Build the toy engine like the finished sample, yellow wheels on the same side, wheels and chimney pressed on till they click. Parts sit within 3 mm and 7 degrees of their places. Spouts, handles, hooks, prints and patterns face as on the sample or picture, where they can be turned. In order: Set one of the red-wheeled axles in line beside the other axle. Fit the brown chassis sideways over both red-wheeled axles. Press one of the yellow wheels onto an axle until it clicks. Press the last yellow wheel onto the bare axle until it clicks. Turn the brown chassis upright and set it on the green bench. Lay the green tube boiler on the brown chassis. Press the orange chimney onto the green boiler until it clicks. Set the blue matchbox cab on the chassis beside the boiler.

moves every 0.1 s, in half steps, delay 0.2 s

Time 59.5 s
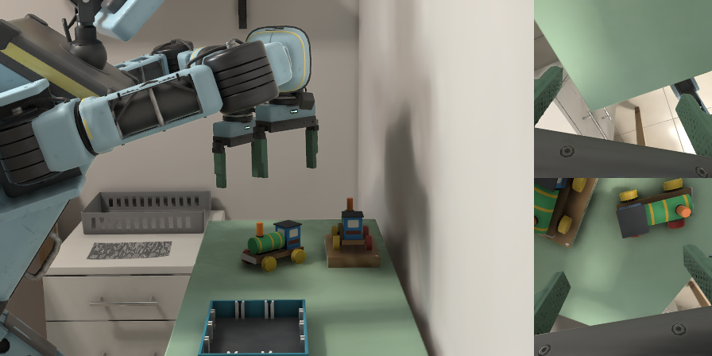C512 R513584656503600498422501437110e494532583 L488598701501600501441501419110e449542768

hold
hold
hold
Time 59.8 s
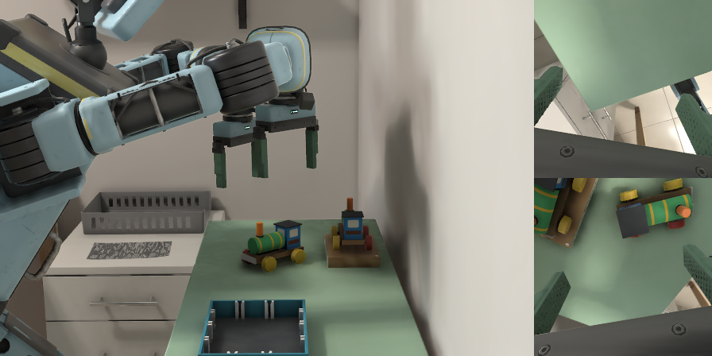C512 R513584656503600499422501437110e494532583 L488598701501600501441501419110e449542768

done
